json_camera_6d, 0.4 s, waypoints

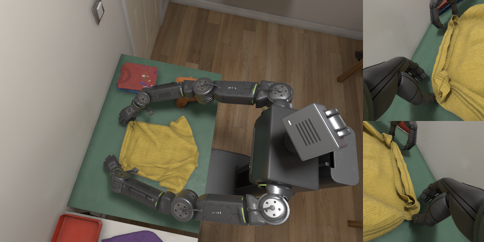R -282 4 1191, -18 42 89, -82 43 -37, 36, tips 13 15 105, 18 64 105, 3 64 105, -10 64 102, -23 65 92. L -327 213 1109, -14 25 96, 56 82 -13, 36, tips 13 -15 104, 18 -64 105, 3 -64 105, -10 -64 102, -23 -66 92. Base. Camera 1155, 7 -36 -93
{"right": {"position": [-0.282, 0.004, 1.191], "rotation": [0.536, 0.800, -0.270, -0.824, 0.428, -0.370], "gripper": 0.036, "thumb": [0.013, 0.015, 0.105], "index": [0.018, 0.064, 0.105], "middle": [0.003, 0.064, 0.105], "ring": [-0.010, 0.064, 0.102], "little": [-0.023, 0.065, 0.092]}, "left": {"position": [-0.327, 0.213, 1.109], "rotation": [0.815, -0.520, 0.255, 0.561, 0.818, -0.126], "gripper": 0.036, "thumb": [0.013, -0.015, 0.104], "index": [0.018, -0.064, 0.105], "middle": [0.003, -0.064, 0.105], "ring": [-0.010, -0.064, 0.102], "little": [-0.023, -0.066, 0.092]}, "base": [0.000, 0.000, 0.000]}

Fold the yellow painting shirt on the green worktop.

{"right": {"position": [-0.289, -0.009, 1.193], "rotation": [0.515, 0.812, -0.273, -0.830, 0.393, -0.397], "gripper": 0.036, "thumb": [0.013, 0.015, 0.105], "index": [0.018, 0.063, 0.105], "middle": [0.003, 0.064, 0.106], "ring": [-0.010, 0.063, 0.102], "little": [-0.023, 0.065, 0.092]}, "left": {"position": [-0.337, 0.218, 1.103], "rotation": [0.799, -0.540, 0.266, 0.577, 0.812, -0.084], "gripper": 0.036, "thumb": [0.013, -0.015, 0.104], "index": [0.017, -0.064, 0.105], "middle": [0.003, -0.063, 0.105], "ring": [-0.010, -0.064, 0.102], "little": [-0.023, -0.066, 0.092]}, "base": [0.000, 0.000, 0.000]}
